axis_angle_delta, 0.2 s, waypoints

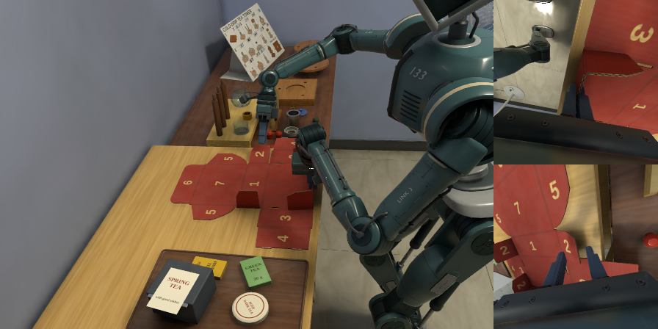R 513 -293 52, 15 45 -88, -7 -88 -47, 36. L 354 -29 54, -3 -27 -96, 99 -11 0, 3. Base. Camera 404 1023 878, 11 -81 -57, -99 -6 -10

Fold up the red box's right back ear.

right position: 0.2 0.9 -2.1
left position: 0.1 0.1 -1.1; rotation: 0.75 0.03 -0.67 0.7; gripper: 0.3
base: 0.0 0.0 0.0
